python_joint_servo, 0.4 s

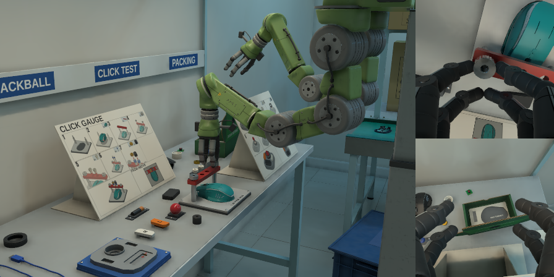R joints 22 -1 77 67 58 -129 126, 603 -352 365, 67 -6 -74, -9 -100 0, 74, tips 18 -45 146, 18 45 147, -18 45 147, -18 -45 147. L joints -15 -6 60 59 62 -150 2, 504 81 102, 0 0 -100, -25 97 0, 23, tips 18 19 147, 18 -20 147, -18 -8 143, -18 7 142. Torso joints 714. Base. Camera -142 1380 562, 43 -86 -25, -89 -45 1
right.servo_j([0.377, -0.012, 1.346, 1.177, 1.006, -2.248, 2.203])
right.gripper.move(0.074)
right.move_thumb(0.018, -0.045, 0.146)
right.move_index(0.018, 0.045, 0.147)
right.move_middle(-0.018, 0.045, 0.147)
right.move_ring(-0.018, -0.045, 0.147)
left.servo_j([-0.270, -0.097, 1.053, 1.027, 1.074, -2.611, 0.030])
left.gripper.move(0.023)
left.move_thumb(0.018, 0.019, 0.147)
left.move_index(0.018, -0.020, 0.147)
left.move_middle(-0.018, -0.008, 0.143)
left.move_ring(-0.018, 0.007, 0.142)
torso.move(0.714)
base.move(0.000, 0.000, 0.000)

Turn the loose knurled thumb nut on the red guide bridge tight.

right.servo_j([0.378, -0.015, 1.349, 1.178, 1.008, -2.250, 2.205])
right.gripper.move(0.075)
left.servo_j([-0.308, -0.092, 1.036, 1.043, 1.086, -2.623, -0.871])
left.gripper.move(0.008)
left.move_thumb(0.018, 0.009, 0.143)
left.move_index(0.018, -0.006, 0.142)
left.move_middle(-0.018, -0.006, 0.143)
left.move_ring(-0.018, 0.005, 0.142)
